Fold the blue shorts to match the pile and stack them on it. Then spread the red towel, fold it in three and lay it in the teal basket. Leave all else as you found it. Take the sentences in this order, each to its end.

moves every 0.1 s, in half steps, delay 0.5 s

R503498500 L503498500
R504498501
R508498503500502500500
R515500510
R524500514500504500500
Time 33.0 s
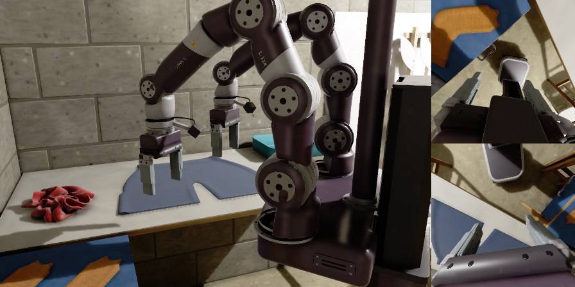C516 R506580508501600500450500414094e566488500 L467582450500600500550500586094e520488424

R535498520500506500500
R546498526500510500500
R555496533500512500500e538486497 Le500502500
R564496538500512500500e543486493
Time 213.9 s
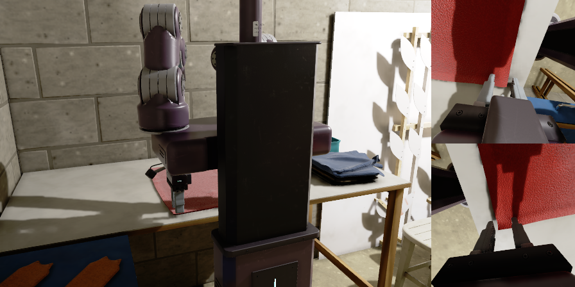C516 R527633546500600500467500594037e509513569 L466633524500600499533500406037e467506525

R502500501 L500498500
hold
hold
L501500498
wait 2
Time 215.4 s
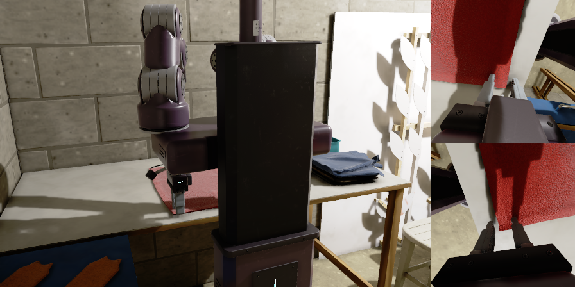C516 R528635545500600500467500594037e508515569 L467635524500600500533500406037e467508527

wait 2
R501500498
R501502498 L501502498
R501504498 L501504498
R501504498 L500504497
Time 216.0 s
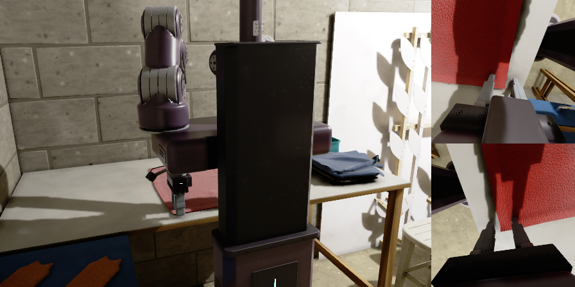C516 R528636544501600500467500594037e507516569 L467635523500600500533500406037e467509528

R501504498 L500502497
L501504498
R501502498500502500495 L501504498500500500495
hold
R501504498
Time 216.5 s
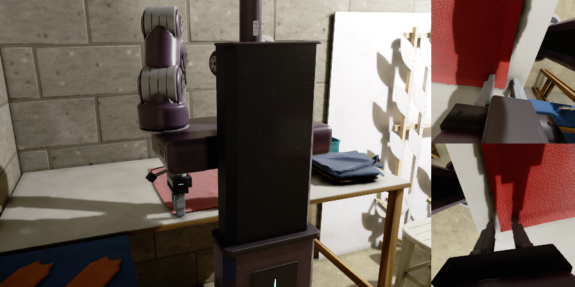C516 R528636544500600500467500594037e507517569 L467636523500600500533500406037e467509528

hold
hold
hold
R502502497498500499493 L501502496499500502493
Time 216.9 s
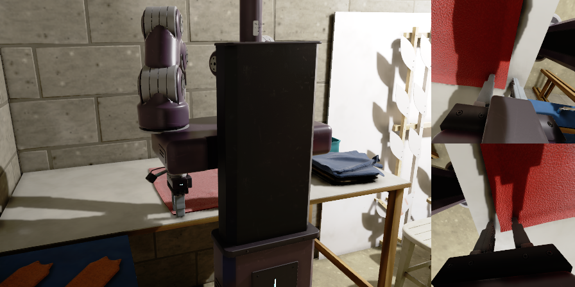C516 R528636544500600501468499595032e507517569 L467636523500600501533501406037e467510528

hold
R501502496498500499493 L501502496498500499493
hold
R502504497
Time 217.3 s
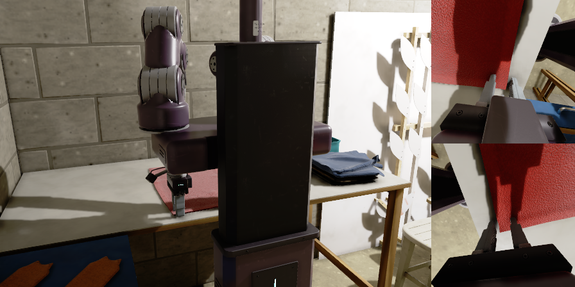C516 R528636544500600501468499595032e507517569 L467636523500600501533501406032e467510528

L500504497
R502502497499498502493 L500504497499500502493
hold
R501504498498500499500
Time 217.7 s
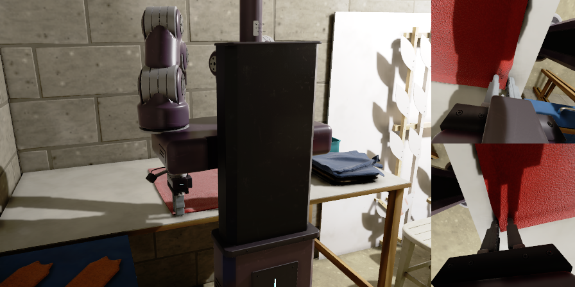C516 R528636544500600501468499595020e507517568 L467636523500600501533501406020e467510528

L501502498
R501504498500500500493 L501502498498500499492
R501504498500500500493 L501504498498500499492
R500504500500500500495 L501504498500500500495
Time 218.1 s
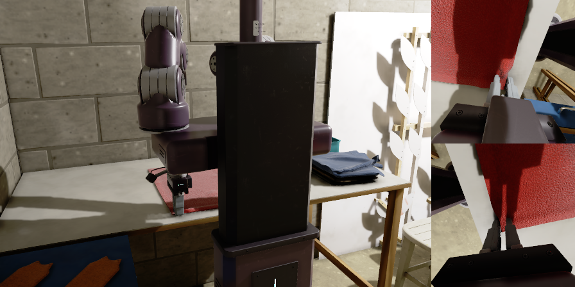C516 R528636544499600501467499594015e508517569 L467636523500600501533501406016e467510528

R500502500500500500495 L500504497500500500495
hold
L498506496
hold
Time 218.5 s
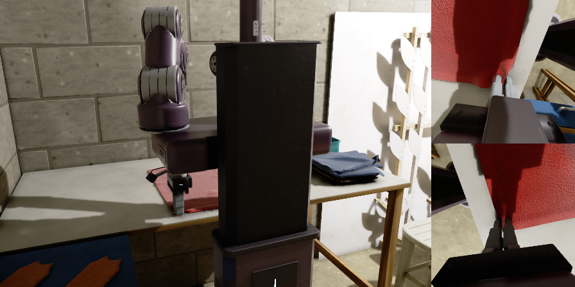C516 R528636544500600501467499594009e507517569 L467636523500600500533500406010e467509528

hold
hold
hold
R500504500498502499500 L498504496
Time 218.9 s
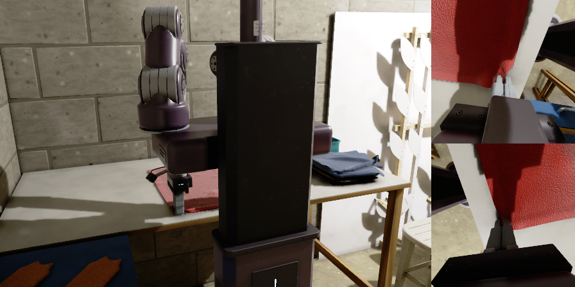C516 R528636544500600501467499594006e507517569 L467636523501600501533501406006e467509528

R500502500 L498502496496502502500
Le504504508
R502502501 L501504496499500502490
L500502497
R500502503e503504500 L500502497500500500500e499504512
R499496504 L498496499
R498488506 L499490502500500500500
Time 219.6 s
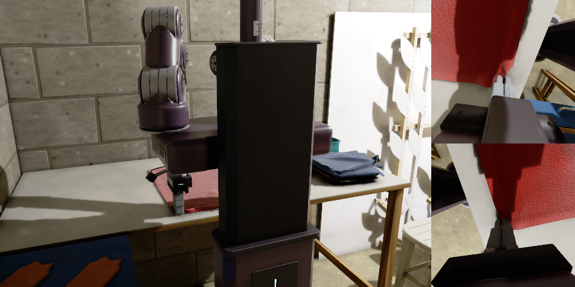C516 R528636544500600500468500595006e507517569 L467636523500600500532500405005e467509528

R498482506501500498490 L498482503
R498476506 L498474506
R495468509 L497466508
R496462512 L497462510
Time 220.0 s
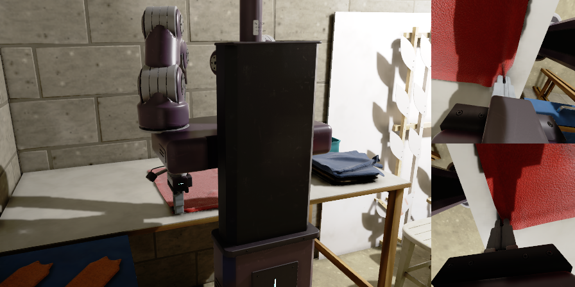C516 R528636544500600500468500595005e508516569 L467635524500600500532500405004e467509530

R494458518 L495458516
R493454522 L494454521
R492452527 L493452525
R491452528 L491452528
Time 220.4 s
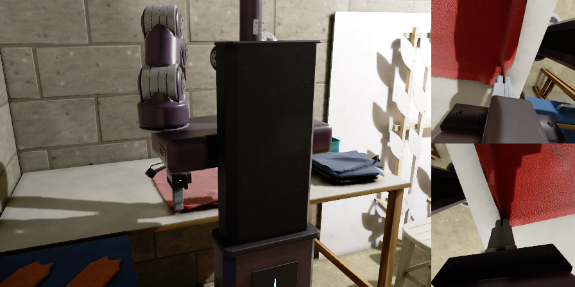C516 R527631546500600500468500595003e509510568 L466631525500600500533500405004e466503529

R489454530 L488454531
R488456534 L488456534
R486458540 L488462539
R484464543 L487466543
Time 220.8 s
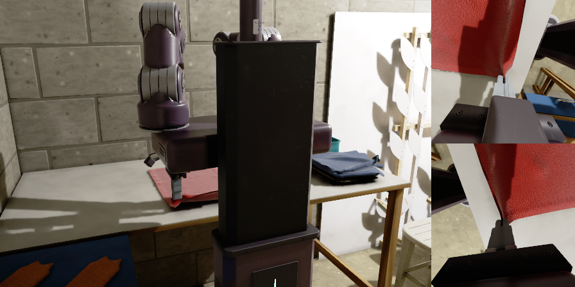C516 R525622550500600500467500595003e512497568 L465622529500600500533500405004e465494526

R484472546 L486472547
R485478549 L483478550
R482484552 L482486552500500500500
R480490555 L482492555
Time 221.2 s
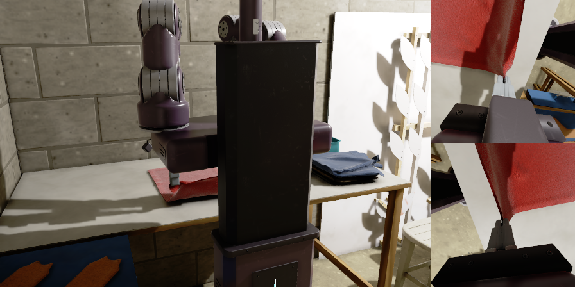C516 R523613557500600500468500595003e517485565 L462612536500600500533500405004e463486525

R482494549 L483498550
R485500544 L485500544
R487504543 L485504544
R486508547 L483508548
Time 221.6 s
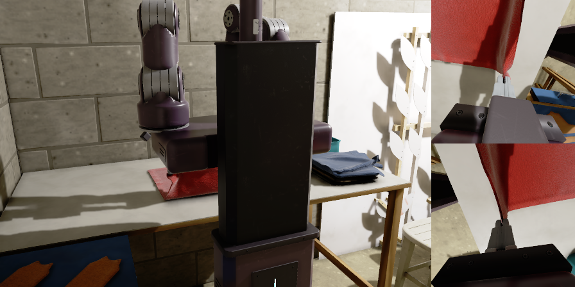C516 R519608568500600500467500595003e521480565 L459607546500600500533500405004e461483526

R483514550 L482514549
R483520550 L483520550
R483526548 L486528547
R484532543 L487534543
